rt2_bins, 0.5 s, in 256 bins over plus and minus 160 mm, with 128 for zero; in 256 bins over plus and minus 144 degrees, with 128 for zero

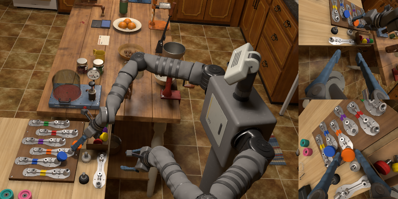R 690 -203 27, 55 -11 -83, -57 -78 -27, 46. L 484 10 122, 40 -58 -70, -45 -80 40, 53. Camera 712 994 1346, -22 -73 -65, -97 21 9

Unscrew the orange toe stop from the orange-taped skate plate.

0 127 128 129 103 146 171 178 128 128 128 128 128 128 145
